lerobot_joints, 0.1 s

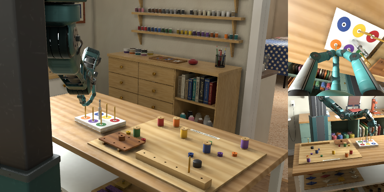R joints -24 51 59 23 -77 145, 614 280 942, 0 0 -100, -50 -87 0, 0, tips 0 -9 152, 7 4 152, -7 4 152. Torso joints 672. Base. Camera -633 -582 1404, 88 39 -27, 42 -91 2
{"j1.pos": -23.8, "j2.pos": 50.7, "j3.pos": 59.1, "j4.pos": 22.8, "j5.pos": -76.9, "j6.pos": 145.2, "grip.pos": 0, "thumb_x.pos": 0.0, "thumb_y.pos": -8.8, "thumb_z.pos": 151.5, "index_x.pos": 6.8, "index_y.pos": 3.9, "index_z.pos": 152.1, "middle_x.pos": -7.0, "middle_y.pos": 4.1, "middle_z.pos": 151.7, "t1.pos": 671.5, "forward.pos": 0.0, "left.pos": 0.0, "turn_left.pos": 0.0}

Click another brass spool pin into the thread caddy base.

{"j1.pos": -23.8, "j2.pos": 50.4, "j3.pos": 59.0, "j4.pos": 22.9, "j5.pos": -76.4, "j6.pos": 145.1, "grip.pos": 3, "thumb_x.pos": 0.0, "thumb_y.pos": 5.1, "thumb_z.pos": 143.4, "index_x.pos": -12.4, "index_y.pos": -7.6, "index_z.pos": 138.0, "middle_x.pos": 11.0, "middle_y.pos": -7.9, "middle_z.pos": 138.7, "t1.pos": 671.4, "forward.pos": -0.1, "left.pos": 0.0, "turn_left.pos": 0.0}
